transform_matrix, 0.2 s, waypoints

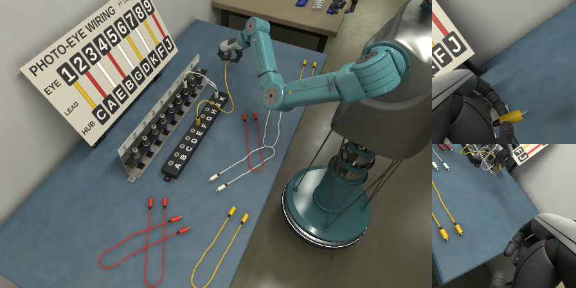R 387 -321 192, 0 0 -100, 70 72 0, 14, tips 17 26 106, 17 67 108, 6 44 74. L 607 156 95, 5 -7 -100, -87 -49 -1, 1, tips 16 -34 106, 20 -56 108, 7 -44 63. Base. Camera -62 949 909, 41 -44 -80, -73 -68 0
right matrix: -0.715 0.699 -0.002 0.387 0.699 0.715 0.001 -0.321 0.002 0.000 -1.000 0.192; gripper: 0.014; thumb: 0.017 0.026 0.106; index: 0.017 0.067 0.108; middle: 0.006 0.044 0.074
left matrix: 0.485 -0.873 0.046 0.607 -0.870 -0.487 -0.070 0.156 0.083 -0.006 -0.996 0.095; gripper: 0.001; thumb: 0.016 -0.034 0.106; index: 0.020 -0.056 0.108; middle: 0.007 -0.044 0.063
base: 0.000 0.000 0.000

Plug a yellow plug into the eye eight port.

right matrix: -0.712 0.703 -0.004 0.386 0.703 0.712 0.004 -0.320 0.005 0.000 -1.000 0.193; middle: 0.006 0.043 0.073
left matrix: 0.308 -0.946 -0.101 0.608 -0.887 -0.324 0.330 0.177 -0.344 -0.012 -0.939 0.140; gripper: 0.000; thumb: 0.020 -0.049 0.097; index: 0.022 -0.043 0.099; middle: 0.007 -0.046 0.062
